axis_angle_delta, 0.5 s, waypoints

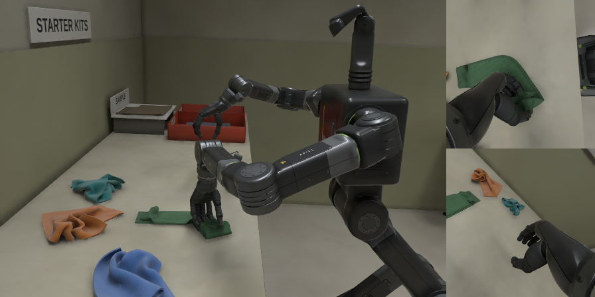R 454 -311 202, 9 1 -100, 99 15 9, 40, tips 15 19 124, 21 74 125, 4 74 125, -13 75 122, -28 77 109. L 412 66 30, -28 50 -82, -40 71 57, 46, tips 15 -14 124, 21 -75 124, 4 -75 124, -12 -79 121, -28 -80 110. Base. Camera 409 1170 602, -1 -96 -29, -100 0 4

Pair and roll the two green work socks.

right gripper: 4.0; thumb: 0.0 0.0 0.0; index: 0.0 0.1 0.0; middle: 0.0 0.0 0.0; little: 0.0 0.0 0.0
left position: 0.4 -0.8 0.2; rotation: -0.88 -0.48 0.00 16.6; gripper: 5.8; thumb: 0.0 0.0 0.0; index: 0.0 -1.0 0.1; middle: 0.0 -1.3 0.1; ring: 0.0 -0.2 0.0; little: 0.1 -0.2 -0.1
base: 0.0 0.0 0.0
